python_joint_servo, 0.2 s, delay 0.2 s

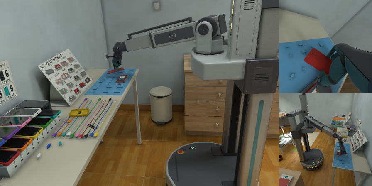R joints 31 76 200 -28 -48 49, 672 -436 837, -1 0 -100, 40 -92 0, 25, tips 16 16 107, 16 79 107, 7 33 70, -8 29 64, -17 31 56. Torso joints 701. Base. Camera 301 1294 1405, 10 -91 -40, -99 -8 -7
arm.servo_j([0.541, 1.328, 0.200, -0.493, -0.845, 0.858])
arm.gripper.move(0.025)
arm.move_thumb(0.016, 0.016, 0.107)
arm.move_index(0.016, 0.079, 0.107)
arm.move_middle(0.007, 0.033, 0.070)
arm.move_ring(-0.008, 0.029, 0.064)
arm.move_little(-0.017, 0.031, 0.056)
torso.move(0.701)
base.move(0.000, 0.000, 0.000)

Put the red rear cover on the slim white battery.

arm.servo_j([0.617, 1.313, 0.146, -0.002, -0.657, 0.058])
arm.gripper.move(0.009)
arm.move_thumb(0.016, 0.021, 0.106)
arm.move_index(0.017, 0.074, 0.107)
arm.move_ring(-0.008, 0.029, 0.063)
arm.move_little(-0.017, 0.031, 0.058)
